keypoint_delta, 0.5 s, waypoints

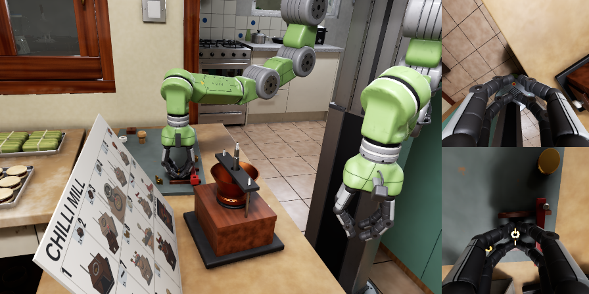R -102 458 817, 0 100 0, 99 0 10, 0, tips 18 -7 147, 18 8 147, -18 7 146, -18 -8 146. L 275 374 481, 0 100 0, -94 0 33, 4, tips 18 10 147, 18 -10 147, -18 -10 147, -18 10 147. Base. Camera 490, 2 42 91, 100 -5 0

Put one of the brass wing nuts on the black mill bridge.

R567368399t500510495i500485493m500488494r500512494 L500500500504500498496500501t500500499i500500500m500500500r500500500 B500500500
